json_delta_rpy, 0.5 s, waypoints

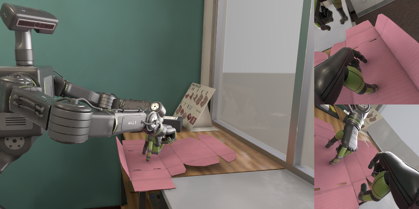R 534 -138 97, 22 25 -94, 60 73 33, 27, tips 16 18 106, 16 76 108, 6 44 74, -10 40 67, -21 39 59. L 494 8 17, -30 0 -96, -3 100 1, 45, tips 17 -5 125, 16 -87 125, 6 -44 70, -10 -40 62, -21 -39 56. Base. Camera 303 -1099 444, 20 96 -17, 98 -20 2

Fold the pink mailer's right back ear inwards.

{"right": {"position": {"x": 86.1, "y": -44.1, "z": -52.1}, "rotation": {"roll": -4.3, "pitch": 3.9, "yaw": 10.2}, "grip": 0.28, "thumb": {"thumb_x": -0.1, "thumb_y": -0.6, "thumb_z": -0.2}, "index": {"index_x": -0.8, "index_y": -0.1, "index_z": 0.8}, "middle": {"middle_x": 0.0, "middle_y": 0.0, "middle_z": -0.1}, "ring": {"ring_x": -0.1, "ring_y": 0.1, "ring_z": 0.2}, "little": {"little_x": 0.6, "little_y": 0.0, "little_z": 0.7}}, "left": {"position": {"x": -1.9, "y": 3.0, "z": -11.1}, "rotation": {"roll": 0.7, "pitch": 0.3, "yaw": 0.1}, "grip": 0.46, "thumb": {"thumb_x": -2.1, "thumb_y": 0.0, "thumb_z": -0.1}, "index": {"index_x": -1.0, "index_y": -0.2, "index_z": 0.8}, "middle": {"middle_x": 0.0, "middle_y": 0.0, "middle_z": -1.9}, "ring": {"ring_x": -0.8, "ring_y": -1.8, "ring_z": -2.4}, "little": {"little_x": -0.8, "little_y": -1.3, "little_z": -2.1}}, "base": {"forward": 0.0, "left": 0.2, "turn_left": 0.0}}
